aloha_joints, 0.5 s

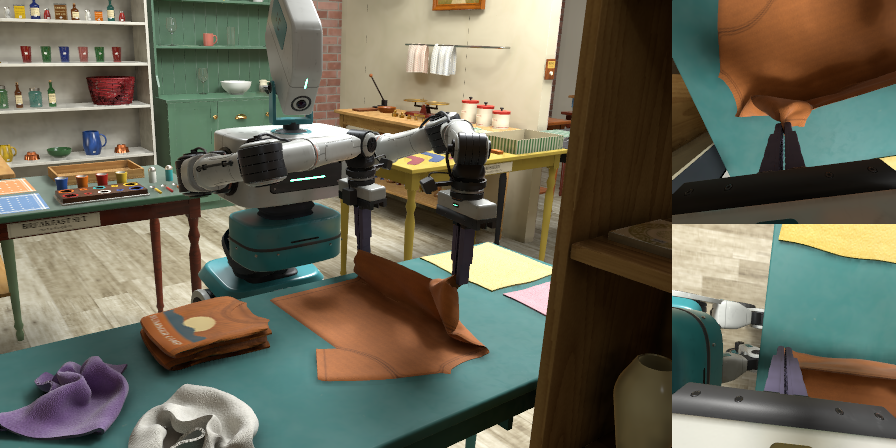R joints 105 2 -86 110 -76 85 20, 273 83 861, 0 8 -100, 100 -2 0, 2. L joints 110 7 -109 50 -64 91 -60, 586 86 894, 0 0 -100, -99 15 0, 4. Torso joints 212. Base. Camera 1392 -785 1350, -78 55 -29, 57 82 2
[1.924, 0.125, -1.904, 0.866, -1.124, 1.594, -1.039, 0.03, 1.824, 0.026, -1.494, 1.915, -1.333, 1.483, 0.344, 0.01, 0.212, 0.000, 0.000, 0.000]

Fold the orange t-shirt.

[1.896, 0.078, -1.897, 0.839, -1.132, 1.578, -1.067, 0.02, 1.764, 0.208, -1.474, 2.112, -1.434, 1.356, 0.368, 0.01, 0.212, 0.000, 0.000, 0.000]
